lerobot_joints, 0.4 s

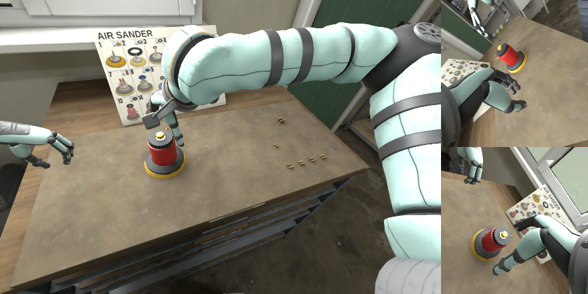R joints 113 59 -78 119 95 -83 95, 507 -50 196, 3 1 -100, 94 34 3, 81, tips 13 -11 103, 20 89 104, 6 90 105. L joints 71 66 -43 93 133 -87 -16, 549 200 120, 0 0 -100, -17 98 0, 24, tips 13 -21 105, 20 -58 105, 6 -57 105. Torso joints 165. Base. Head -21 36. Camera 195 -31 476, 60 -29 -74, -35 -93 8
{"right_j1.pos": 112.6, "right_j2.pos": 59.5, "right_j3.pos": -78.3, "right_j4.pos": 119.2, "right_j5.pos": 95.0, "right_j6.pos": -83.3, "right_j7.pos": 95.3, "right_grip.pos": 100, "right_thumb_x.pos": 12.5, "right_thumb_y.pos": -10.8, "right_thumb_z.pos": 103.1, "right_index_x.pos": 20.1, "right_index_y.pos": 89.0, "right_index_z.pos": 104.2, "right_middle_x.pos": 5.9, "right_middle_y.pos": 89.9, "right_middle_z.pos": 104.8, "left_j1.pos": 71.2, "left_j2.pos": 65.8, "left_j3.pos": -43.3, "left_j4.pos": 92.9, "left_j5.pos": 132.7, "left_j6.pos": -86.8, "left_j7.pos": -16.3, "left_grip.pos": 29, "left_thumb_x.pos": 12.6, "left_thumb_y.pos": -21.2, "left_thumb_z.pos": 104.7, "left_index_x.pos": 20.1, "left_index_y.pos": -57.6, "left_index_z.pos": 105.1, "left_middle_x.pos": 5.7, "left_middle_y.pos": -57.4, "left_middle_z.pos": 105.2, "t1.pos": 164.7, "forward.pos": 0.0, "left.pos": 0.0, "turn_left.pos": 0.0, "pan.pos": -21.1, "tilt.pos": 35.6}

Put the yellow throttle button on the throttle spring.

{"done": true}
